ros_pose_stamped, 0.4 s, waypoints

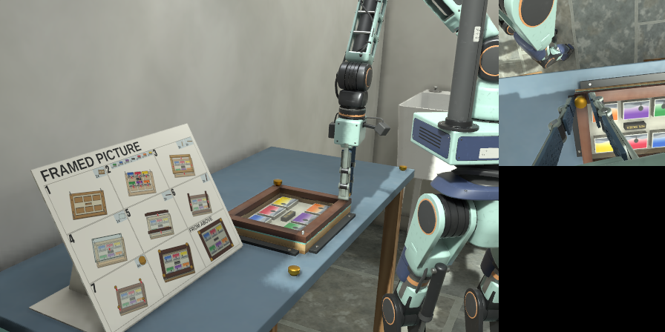R 14 359 68, 0 1 -100, -88 47 1, 31. Base. Camera -1239 781 516, 95 -13 -29, -13 -99 2
pose: {position: {x: 0.0139, y: 0.3594, z: 0.0683}, orientation: {x: -0.512, y: 0.859, z: 0.004, w: 0.001}}
gripper: {position: 0.0313}
base: {forward: 0.0000, left: 0.0000, turn_left: 0.000}

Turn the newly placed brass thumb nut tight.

pose: {position: {x: 0.0140, y: 0.3596, z: 0.0685}, orientation: {x: -0.715, y: 0.699, z: 0.003, w: 0.000}}
gripper: {position: 0.0113}
base: {forward: -0.0001, left: 0.0000, turn_left: 0.000}
